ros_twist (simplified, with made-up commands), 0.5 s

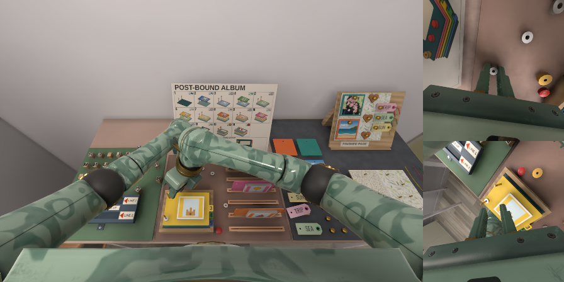R 294 106 953, -19 37 -91, 75 -55 -38, 25. L 484 107 798, 0 1 -100, -100 0 0, 15. Base. Head 0 54. Camera 107 0 1472, 58 0 -81, 0 -100 0

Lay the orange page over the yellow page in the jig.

right_twist: {linear: {x: 0.137, y: -0.125, z: 0.031}, angular: {x: 0.48, y: 0.42, z: 0.25}}
right_gripper: {position: 0.025}
left_twist: {linear: {x: -0.070, y: 0.015, z: 0.086}, angular: {x: 0.00, y: 0.00, z: 0.00}}
left_gripper: {position: 0.000}
cmd_vel: {linear: {x: 0.000, y: 0.000}, angular: {z: 0.000}}
head: {pan: 0.00, tilt: 0.00}
